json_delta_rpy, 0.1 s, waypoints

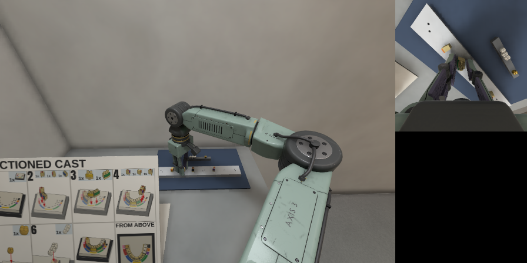R 691 137 43, 0 0 -100, 85 -52 0, 23. Base. Camera 244 12 517, 83 12 -54, 14 -99 0

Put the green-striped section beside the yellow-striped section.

{"arm": {"position": {"x": 0.1, "y": 0.0, "z": 0.0}, "rotation": {"roll": 0.1, "pitch": -0.1, "yaw": 0.9}, "grip": 0.06}, "base": {"forward": -0.2, "left": -0.1, "turn_left": 0.0}}
